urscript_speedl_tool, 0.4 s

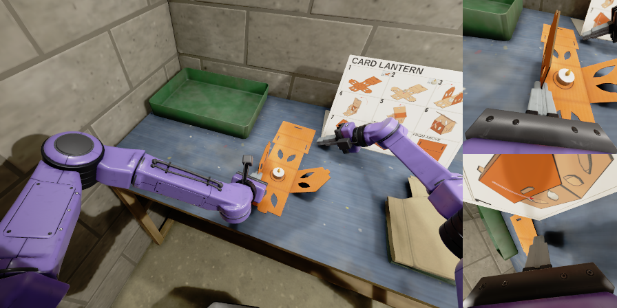R 336 566 558, -60 64 48, 51 76 -40, 0. L 85 570 401, 38 55 75, 89 0 -45, 2. Base. Camera 590, 0 75 66, 100 0 0

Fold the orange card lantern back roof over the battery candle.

speedl(in_tool([-0.005, -0.012, 0.028, 0.00, 0.00, 0.00]), a=5) # right
rq_move(255) # right
speedl(in_tool([-0.001, -0.001, -0.001, 0.01, 0.27, 0.02]), a=5) # left
rq_move(255) # left
set_base([0.000, 0.000, 0.000])
